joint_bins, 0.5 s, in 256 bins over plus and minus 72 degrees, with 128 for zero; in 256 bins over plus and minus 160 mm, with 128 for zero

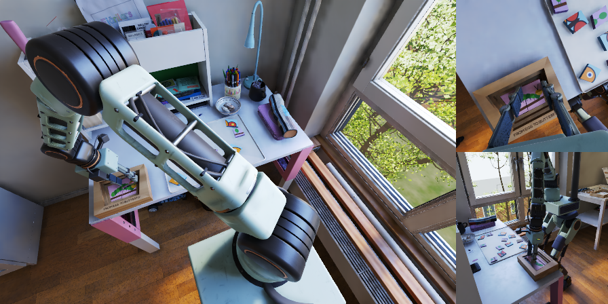R joints -36 51 11 91 -27 44 74, 450 335 58, 10 -15 -98, -18 -97 13, 47. Torso joints 285. Base. Head -22 55. Camera -13 108 729, 53 -21 -82, -37 -93 0

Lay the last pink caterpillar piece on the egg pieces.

127 129 128 128 128 127 129 82 128 128 128 128 128 128
